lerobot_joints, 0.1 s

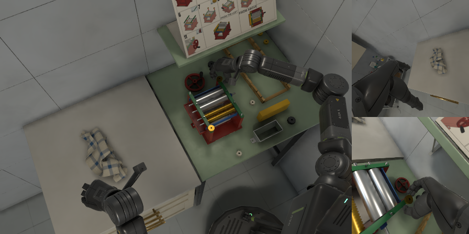R joints 45 74 -41 87 69 -59 17, 502 -514 145, 0 1 -100, 99 -12 0, 34, tips 16 22 124, 24 71 125, 7 71 125, -10 40 66, -22 38 59. L joints 89 22 -47 76 49 -102 36, 596 151 387, 0 0 -100, -100 0 0, 96, tips 15 12 123, 21 -106 124, 4 -106 125, -13 -107 122, -28 -104 102. Torso joints 380. Base. Camera 310 200 1329, 22 -36 -91, -89 -45 -3
{"right_j1.pos": 45.2, "right_j2.pos": 74.4, "right_j3.pos": -41.0, "right_j4.pos": 87.2, "right_j5.pos": 69.0, "right_j6.pos": -58.6, "right_j7.pos": 16.7, "right_grip.pos": 35, "right_thumb_x.pos": 15.5, "right_thumb_y.pos": 22.0, "right_thumb_z.pos": 124.1, "right_index_x.pos": 23.8, "right_index_y.pos": 70.5, "right_index_z.pos": 125.3, "right_middle_x.pos": 6.8, "right_middle_y.pos": 71.0, "right_middle_z.pos": 125.5, "right_ring_x.pos": -9.7, "right_ring_y.pos": 40.4, "right_ring_z.pos": 66.0, "right_little_x.pos": -21.6, "right_little_y.pos": 38.5, "right_little_z.pos": 59.4, "left_j1.pos": 89.2, "left_j2.pos": 21.7, "left_j3.pos": -47.3, "left_j4.pos": 75.6, "left_j5.pos": 48.7, "left_j6.pos": -102.4, "left_j7.pos": 35.7, "left_grip.pos": 100, "left_thumb_x.pos": 15.0, "left_thumb_y.pos": 12.0, "left_thumb_z.pos": 123.1, "left_index_x.pos": 21.1, "left_index_y.pos": -105.7, "left_index_z.pos": 124.2, "left_middle_x.pos": 4.0, "left_middle_y.pos": -106.2, "left_middle_z.pos": 125.3, "left_ring_x.pos": -12.6, "left_ring_y.pos": -106.9, "left_ring_z.pos": 121.5, "left_little_x.pos": -28.1, "left_little_y.pos": -104.4, "left_little_z.pos": 102.2, "t1.pos": 380.5, "forward.pos": 0.0, "left.pos": 0.0, "turn_left.pos": 0.0}

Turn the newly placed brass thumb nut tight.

{"right_j1.pos": 45.8, "right_j2.pos": 73.7, "right_j3.pos": -41.0, "right_j4.pos": 87.0, "right_j5.pos": 68.4, "right_j6.pos": -59.2, "right_j7.pos": 16.9, "right_grip.pos": 35, "right_thumb_x.pos": 15.1, "right_thumb_y.pos": 21.5, "right_thumb_z.pos": 124.2, "right_index_x.pos": 23.7, "right_index_y.pos": 69.9, "right_index_z.pos": 125.3, "right_middle_x.pos": 6.8, "right_middle_y.pos": 71.4, "right_middle_z.pos": 125.4, "right_ring_x.pos": -9.7, "right_ring_y.pos": 40.4, "right_ring_z.pos": 66.1, "right_little_x.pos": -21.4, "right_little_y.pos": 38.5, "right_little_z.pos": 59.5, "left_j1.pos": 89.2, "left_j2.pos": 21.7, "left_j3.pos": -47.3, "left_j4.pos": 75.6, "left_j5.pos": 48.7, "left_j6.pos": -102.4, "left_j7.pos": 35.7, "left_grip.pos": 100, "left_thumb_x.pos": 15.0, "left_thumb_y.pos": 11.9, "left_thumb_z.pos": 123.1, "left_index_x.pos": 21.1, "left_index_y.pos": -105.6, "left_index_z.pos": 124.2, "left_middle_x.pos": 3.9, "left_middle_y.pos": -106.2, "left_middle_z.pos": 125.3, "left_ring_x.pos": -12.6, "left_ring_y.pos": -106.9, "left_ring_z.pos": 121.5, "left_little_x.pos": -28.2, "left_little_y.pos": -104.4, "left_little_z.pos": 102.2, "t1.pos": 380.5, "forward.pos": 0.2, "left.pos": -0.1, "turn_left.pos": 0.0}
